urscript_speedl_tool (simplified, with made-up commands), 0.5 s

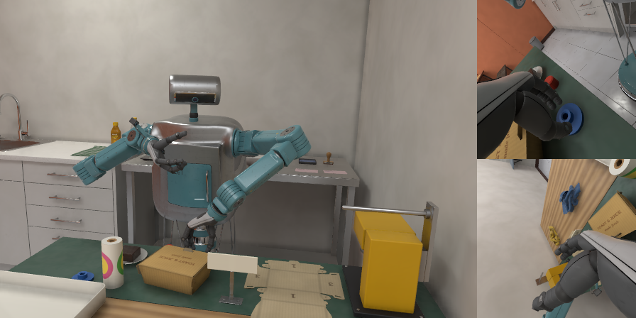R -166 178 1060, 88 -35 -33, 3 74 -68, 86, tips 15 -4 124, 21 97 126, 4 97 125. L -109 505 1072, 0 100 0, 96 0 -27, 37, tips 15 -21 124, 21 -72 125, 4 -73 125. Base. Camera 545, 1 19 98, 100 -3 0

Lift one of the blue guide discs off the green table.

right: speedl(in_tool([0.000, 0.000, 0.000, 0.00, 0.00, 0.00]), a=5)
right: rq_move(26)
right: set_thumb([0.000, 0.000, 0.000])
right: set_index([0.000, 0.000, 0.000])
right: set_middle([0.000, 0.000, 0.000])
left: speedl(in_tool([0.000, 0.000, 0.027, 0.00, 0.00, 0.00]), a=5)
left: rq_move(156)
left: set_thumb([0.000, 0.000, 0.000])
left: set_index([0.000, 0.000, 0.000])
left: set_middle([0.000, 0.000, 0.000])
set_base([0.000, 0.000, 0.000])
